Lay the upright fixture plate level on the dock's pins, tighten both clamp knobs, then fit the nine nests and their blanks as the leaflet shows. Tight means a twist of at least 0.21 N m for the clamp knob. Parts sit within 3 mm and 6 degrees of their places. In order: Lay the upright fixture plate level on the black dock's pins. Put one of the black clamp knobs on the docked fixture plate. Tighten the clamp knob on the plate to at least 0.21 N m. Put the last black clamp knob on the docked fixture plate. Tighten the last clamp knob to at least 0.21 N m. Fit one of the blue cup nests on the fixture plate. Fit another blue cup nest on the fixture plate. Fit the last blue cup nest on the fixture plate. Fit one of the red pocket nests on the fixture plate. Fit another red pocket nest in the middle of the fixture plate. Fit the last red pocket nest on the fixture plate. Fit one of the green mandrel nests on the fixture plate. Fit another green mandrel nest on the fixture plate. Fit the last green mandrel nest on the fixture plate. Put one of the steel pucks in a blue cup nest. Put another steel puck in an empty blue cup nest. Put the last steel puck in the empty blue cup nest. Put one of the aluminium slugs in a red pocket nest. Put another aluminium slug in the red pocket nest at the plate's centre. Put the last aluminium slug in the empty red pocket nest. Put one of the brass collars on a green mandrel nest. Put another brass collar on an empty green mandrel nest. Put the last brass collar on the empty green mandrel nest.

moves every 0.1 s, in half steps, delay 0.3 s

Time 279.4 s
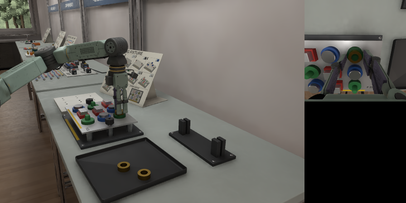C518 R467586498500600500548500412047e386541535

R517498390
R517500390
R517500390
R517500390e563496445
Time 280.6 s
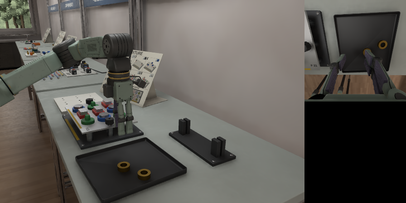C518 R476580433500600500548500412052e420532502

R501532497
R499514503
hold
hold
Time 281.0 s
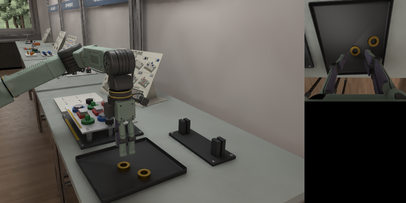C518 R478592421500600500548501412052e426537495

R500516500
R500534500
R501546502
R501546502
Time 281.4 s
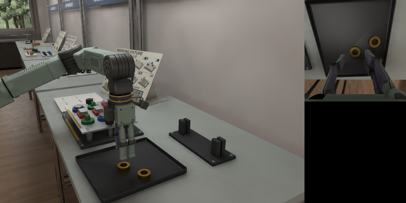C518 R478593422500600500548500412052e426537495

R498540501
R497530499
R500514500
hold
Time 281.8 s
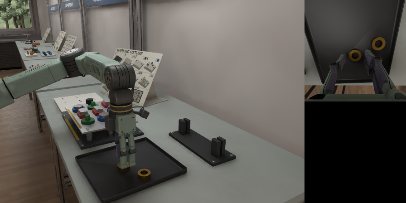C518 R478601422500600500548500412052e427541496

hold
R500500500500500500474
hold
hold
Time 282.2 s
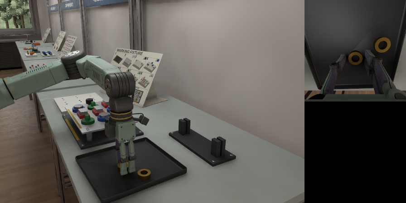C518 R478605422500600500548500412052e428543497

hold
hold
hold
hold
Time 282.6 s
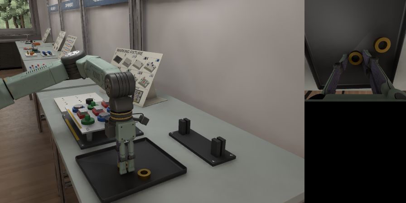C518 R478605422500600500548500412036e428543497

hold
hold
hold
R500478500
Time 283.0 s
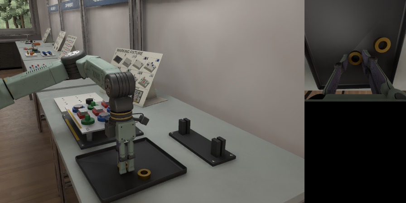C518 R478605422500600500548500412036e428543497

R500452500
R500424500
R497408506
R488410528e479466512
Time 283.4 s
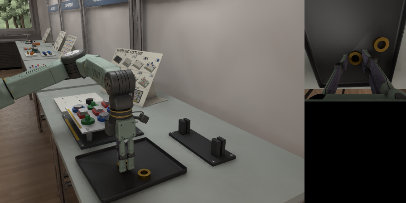C518 R478602422500600500548500412036e427542497

R477428553
R465456576
R460482590
R459498596
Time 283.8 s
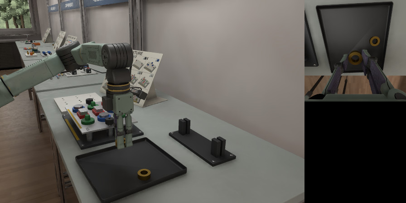C518 R477584426500600500548500412036e424534497

R459502596
R458500594
R457500597
R458500594e432518558
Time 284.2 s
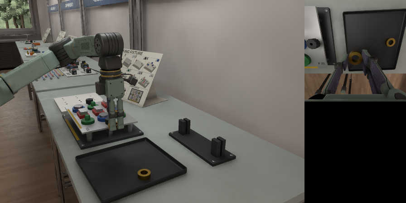C518 R467580448501600500548499412036e409532516

R457502597
R459502596
R459500596
R457500597
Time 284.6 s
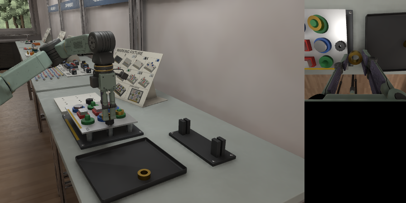C518 R459580466501600500548499412036e397534526

R457500597
R457500597
R459500596e422504520
R459500596e418490511
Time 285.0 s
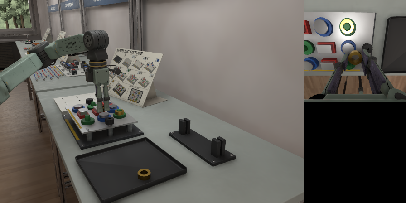C518 R449580489500600499548499412036e375539538

R459500596
R459498593
R463500587e437500502
R472510563501500502500e450482494
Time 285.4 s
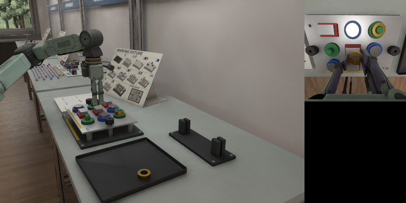C518 R441580508500600499548499412036e362539542

R483518535e469486495
R494516513
hold
hold
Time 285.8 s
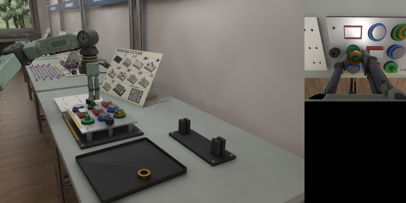C518 R434582524500600499548500412036e347539542

R500498500
hold
R500504500
R502508499
R502510499
R500508500
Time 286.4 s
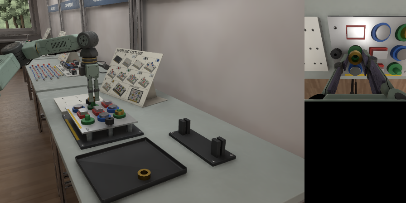C518 R434583524500600500548500412036e347539542

R500508500
R500510500
R500510500
R500510500
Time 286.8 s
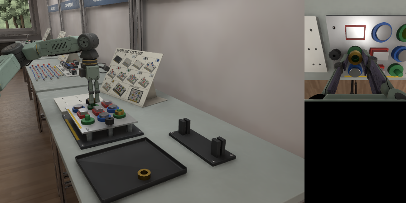C518 R434585524500600500548500412036e347540542

R500510500
R500510500
R500508500
R500508500
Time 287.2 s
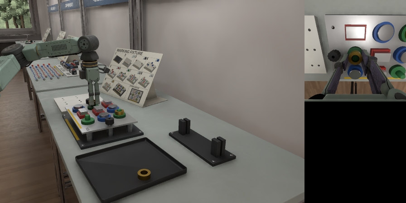C518 R434587524500600500548500412036e347541543

hold
hold
R500502500500500500514
R500502500500500500511
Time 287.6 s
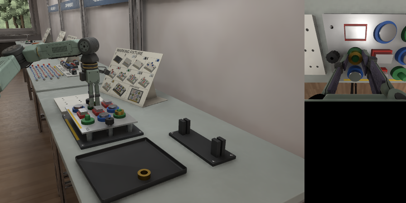C518 R434589524500600500548500412036e347542543

hold
hold
R499496498
R502474496
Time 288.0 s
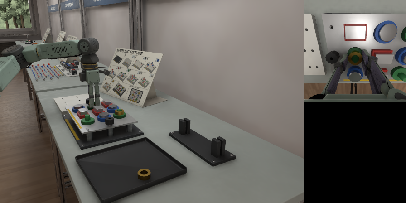C518 R434589524500600500548500412043e347542543

R507454489
R523454456
R540468426500500500504
R551486408
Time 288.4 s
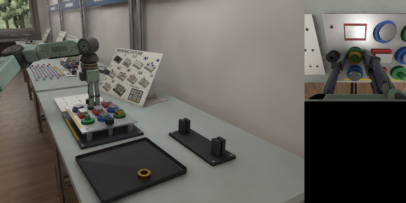C518 R434586524500600500548500412047e348539542

R553496404
R554500402
R554500402
R554500399e591492473
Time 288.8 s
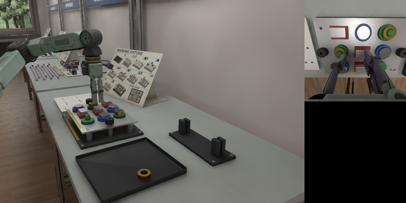C518 R443580508500600500548500412051e362533539

R552500403e597516476
R553500400e597516469
R554500402e590502457
R553500404
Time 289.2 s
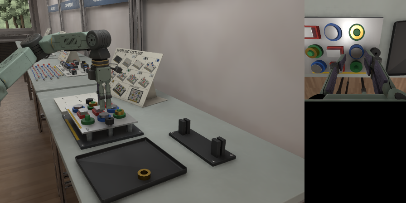C518 R453580489499600500548500412051e376530535

R554500402
R554500402
R554500402
R554500402
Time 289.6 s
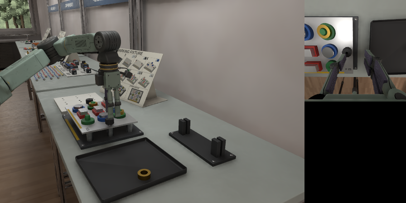C518 R466580465499600500548501412051e401531522

R553500404
R553500404
R553500404
R555500401
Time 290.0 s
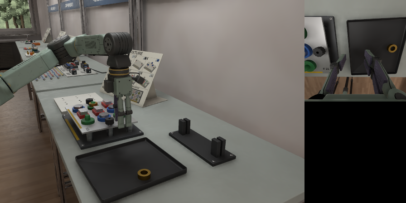C518 R476580446499600500548501412051e413530510

R551508405
R544532421
R534558443
R520560470
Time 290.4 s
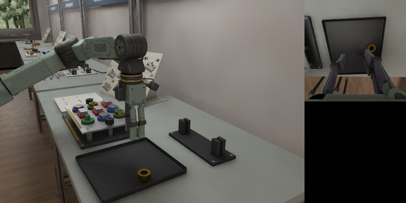C518 R487580425499600500548501412051e426531490

R507544492
R501522502
hold
R501502502
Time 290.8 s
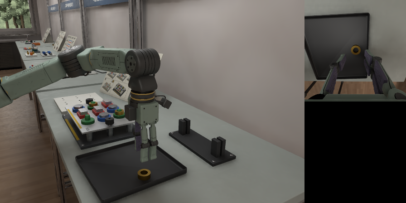C518 R494590411499600500548501412051e433537477

hold
hold
hold
R500516500
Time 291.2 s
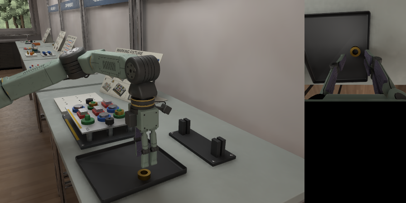C518 R494593411500600500548500412051e433538478

R500534500
R501546502
R501548502
R500540500
R497528499
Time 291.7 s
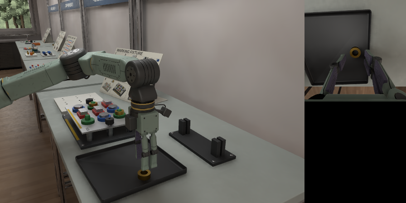C518 R494597411500600500548500412051e434540479

R500514500
hold
R500500500
R499500498500500500475
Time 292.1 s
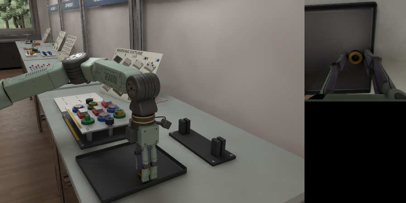C518 R494605411500600500548500412051e435543480

hold
R500500500
hold
hold
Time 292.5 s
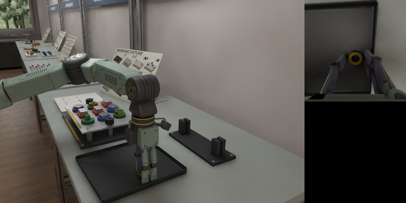C518 R494605411500600500548500412049e435543480

hold
hold
hold
hold
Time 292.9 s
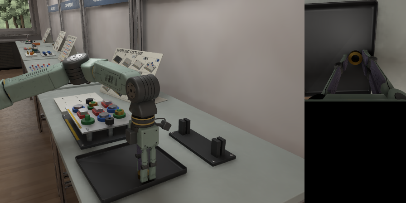C518 R494605411500600500548500412036e435543480

hold
R500478500
R500452500
R498422501
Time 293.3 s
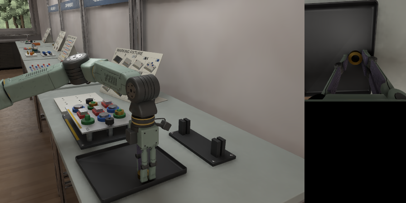C518 R494605411500600500548500412036e435543480

R494404506
R480410525
R463430547
R447458568e463476575
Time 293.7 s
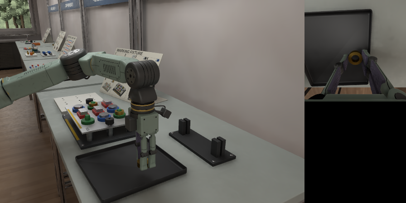C518 R494590412500600500548500412036e433537478

R437484578501500502500e457492590
R434498585e457516597
R432500586e453520594
R432502586e445512588
